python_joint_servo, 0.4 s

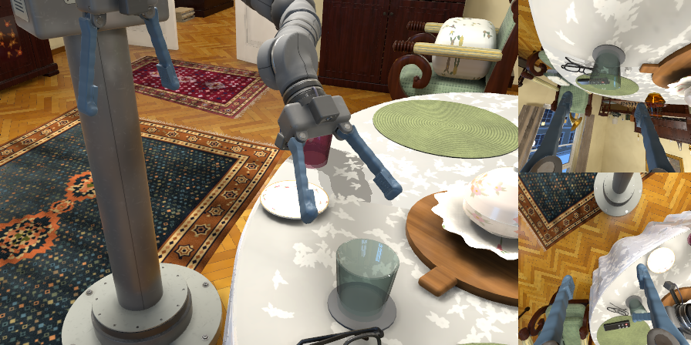R joints 94 36 -84 96 136 -121 94, 540 -156 1040, 0 0 -100, -15 99 0, 124. L joints 65 16 -73 68 40 -56 65, 808 32 913, 79 -20 -58, 25 97 0, 124. Camera 1151 -411 1271, -68 54 -50, 63 78 0
right.servo_j([1.648, 0.622, -1.475, 1.684, 2.369, -2.107, 1.638])
right.gripper.move(0.124)
left.servo_j([1.137, 0.281, -1.273, 1.195, 0.705, -0.970, 1.129])
left.gripper.move(0.124)

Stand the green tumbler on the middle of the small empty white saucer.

right.servo_j([1.647, 0.623, -1.474, 1.684, 2.369, -2.106, 1.637])
left.servo_j([1.152, 0.201, -1.292, 1.013, 0.694, -0.838, 1.049])
